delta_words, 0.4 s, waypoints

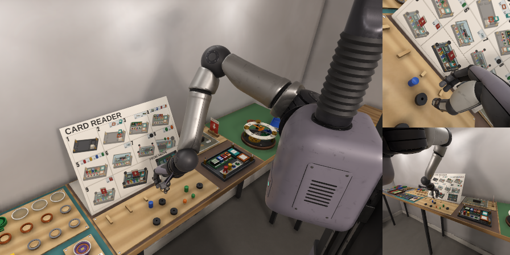R -59 660 673, 0 100 0, -67 0 74, 23, tips 13 21 105, 20 57 105, 6 57 105, -8 34 55. Base. Camera 724, 3 52 85, 100 -6 0

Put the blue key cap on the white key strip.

R left 38 down 14 near 28 tipaway 0t500500500i500500500m500500500r500500499 B500500500
